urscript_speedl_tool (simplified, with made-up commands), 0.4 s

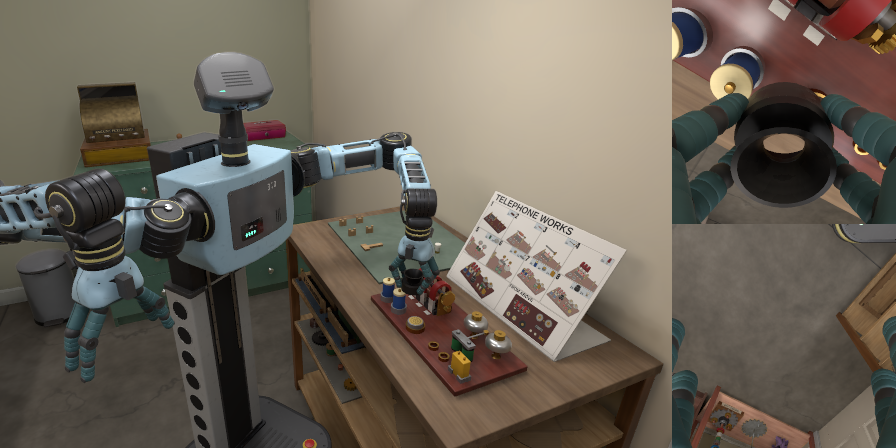R -316 423 531, 0 100 1, 53 -1 85, 112, tips 19 -66 131, 19 66 131, -19 66 131, -19 -66 131. L 190 608 980, -1 100 1, 83 2 -56, 40, tips 19 28 130, 19 -28 131, -19 -28 131, -19 28 131. Base. Camera 735, 0 41 91, 100 1 0

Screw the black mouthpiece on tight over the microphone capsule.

right: speedl(in_tool([0.000, -0.001, 0.000, 0.00, 0.00, 0.00]), a=5)
right: rq_move(0)
right: set_thumb([0.000, 0.000, 0.000])
right: set_index([0.000, 0.000, 0.000])
right: set_middle([0.000, 0.000, 0.000])
right: set_ring([0.000, 0.000, 0.000])
left: speedl(in_tool([-0.054, 0.046, 0.120, 0.02, 0.00, -0.19]), a=5)
left: rq_move(197)
left: set_thumb([0.000, 0.000, 0.000])
left: set_index([0.000, 0.000, 0.000])
left: set_middle([0.000, 0.000, 0.000])
left: set_ring([0.000, 0.000, 0.000])
set_base([0.000, 0.000, 0.000])
